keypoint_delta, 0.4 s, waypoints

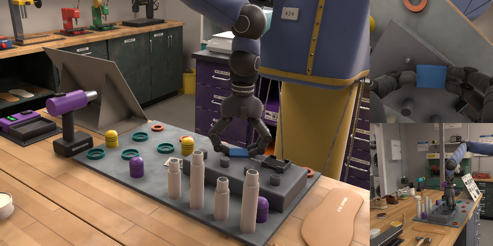R 154 481 909, 0 100 0, 100 0 -4, 49, tips 0 -37 160, 15 35 162, -15 35 162. Base. Camera 1428, 0 39 92, 100 0 0

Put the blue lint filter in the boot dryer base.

R500496500504500500495500500t500502499i500499500m500500500 B500501500
